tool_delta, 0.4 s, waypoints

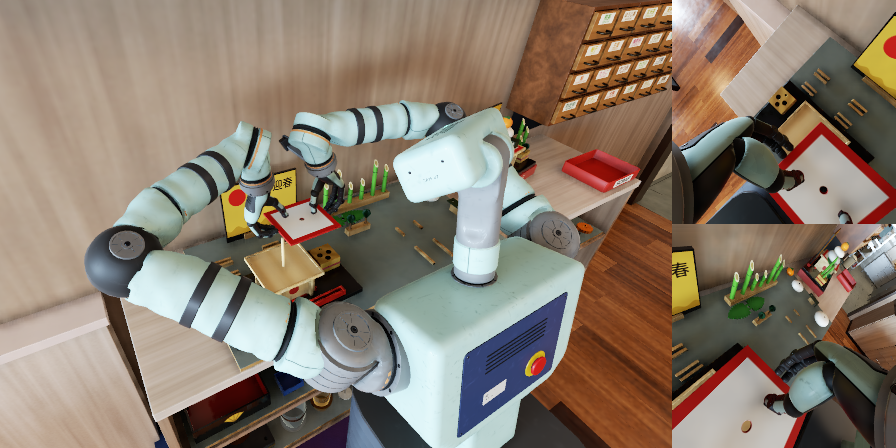R -5 545 742, -26 95 -18, 79 31 53, 26, tips 13 20 104, 20 59 105, 5 59 105. L -96 537 680, 58 71 39, 58 -70 41, 26, tips 13 -20 105, 20 -59 106, 6 -58 105. Base. Camera 1584, 3 62 78, 100 -5 0

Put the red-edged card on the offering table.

R499500499500500500498t500500500i500497499m500498500 L499502501500500500499t500500500i500500500m500503500 B507545500
